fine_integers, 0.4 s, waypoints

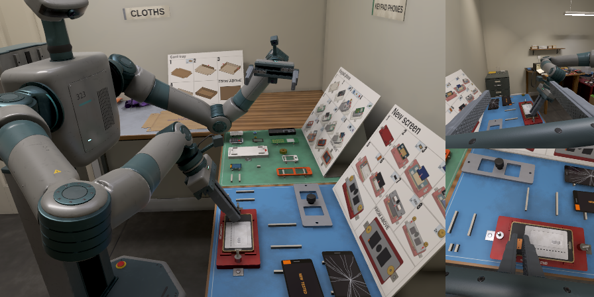R 570 -126 36, 50 11 -86, 21 -98 0, 11. L 627 174 312, 4 -100 -7, -99 -5 12, 128. Camera 770 -853 576, -26 87 -42, 96 26 -7
57047,-12608,3597,-29596,-3212,-8199,1121,62693,17359,31207,13476,-11455,11182,12800

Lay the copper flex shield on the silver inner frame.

57049,-12687,3544,-29490,-3290,-8222,2622,62692,17370,31203,13473,-11463,11188,12800
